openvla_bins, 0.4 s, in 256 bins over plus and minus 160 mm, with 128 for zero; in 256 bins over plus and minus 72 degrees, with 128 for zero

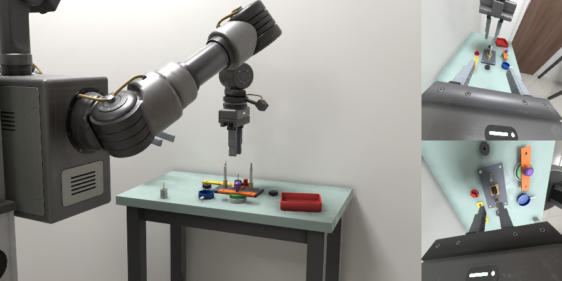R 68 29 1465, 0 99 17, -39 15 -91, 27. L -135 -2 1533, 89 32 -32, -38 15 -91, 70. Base. Camera 379, 1 -99 -16

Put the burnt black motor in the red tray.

133 181 127 128 128 128 63 128 128 128 128 128 128 162 128 128 128
